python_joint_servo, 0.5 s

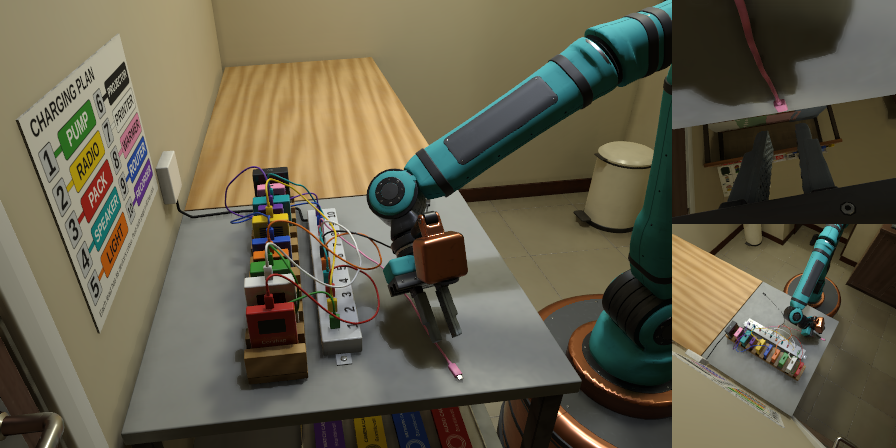R joints -4 2 120 55 78 -121, 579 218 848, -18 79 -59, -98 -22 0, 22. Base. Camera 774 773 1399, -6 -85 -53, -99 10 -4
arm.servo_j([-0.075, 0.036, 2.091, 0.960, 1.356, -2.109])
arm.gripper.move(0.022)
base.move(0.000, 0.000, 0.000)

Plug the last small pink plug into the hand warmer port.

arm.servo_j([-0.123, 0.056, 2.120, 0.987, 1.302, -2.131])
